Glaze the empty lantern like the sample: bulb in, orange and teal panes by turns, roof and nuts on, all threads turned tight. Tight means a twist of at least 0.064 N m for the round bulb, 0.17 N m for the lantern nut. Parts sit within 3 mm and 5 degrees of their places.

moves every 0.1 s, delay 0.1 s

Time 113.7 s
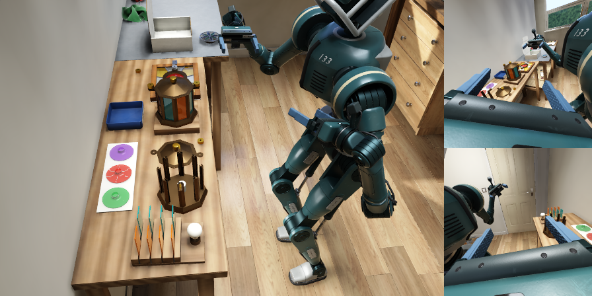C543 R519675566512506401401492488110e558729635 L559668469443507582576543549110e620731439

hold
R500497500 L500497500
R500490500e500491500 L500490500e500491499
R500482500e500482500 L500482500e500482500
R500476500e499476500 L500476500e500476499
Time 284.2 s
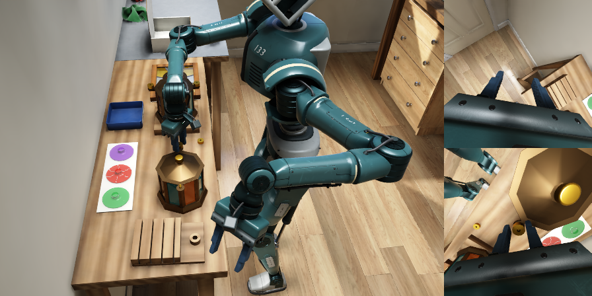C543 R466722492500600500461500408031e469664567 L505691367474591467422500563060e592648404

R500500500500465500500
R500500500500477500500
R500500500500488500493
R500500500500495500500
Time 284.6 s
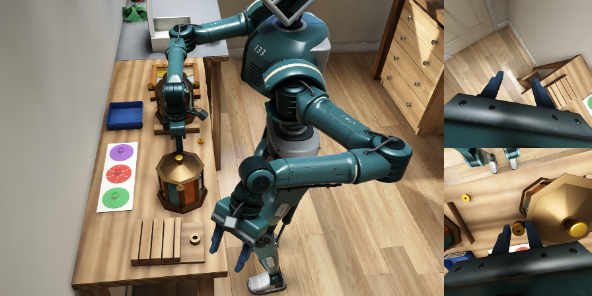C543 R466722492500600500514500401031e469663567 L505691367474591467422500563060e592648404

R500500500500499500493
R500500501500500500493
hold
R500500501500500500493
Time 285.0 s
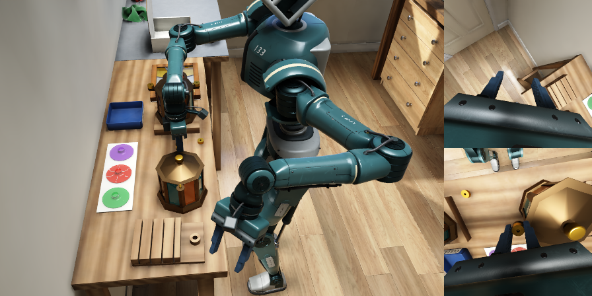C543 R466722492500600500518500402024e469663567 L505691367474591467422500563060e592648404

R500500501500511500500
R500500501500529500500e501506499
R500500501500545500500
R500500501500554500500
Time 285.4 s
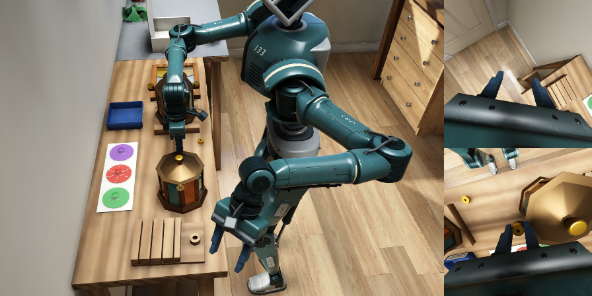C543 R466722492500600500501500400024e469664567 L505691367474591468422500563060e592648404

R500500501500558500500
R500500501500559500500
R500500501501560500500
R500500502501560500500
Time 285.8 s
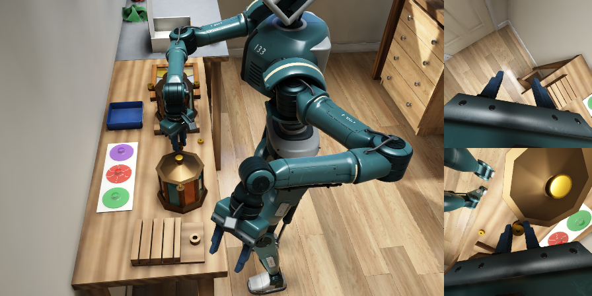C543 R466722492500600500429500430024e470666567 L505692367474591468422500563060e592647404

R500500502500560500500
R500500502500559500500
R501499502501559500500
R501499502501560500500
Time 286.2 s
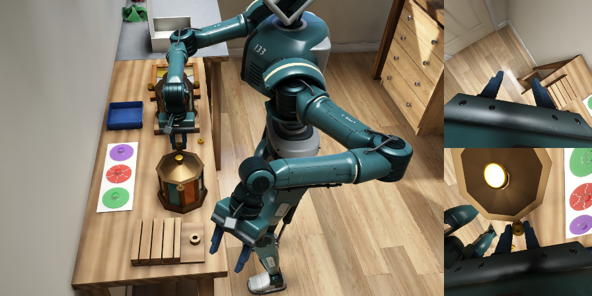C543 R466722492500600499400500507024e470668567 L505692367474591468422500563060e592647404

R501499502501560500500
R501499502500559500500
R501499501500560500500
R501499501500560499500e502511499
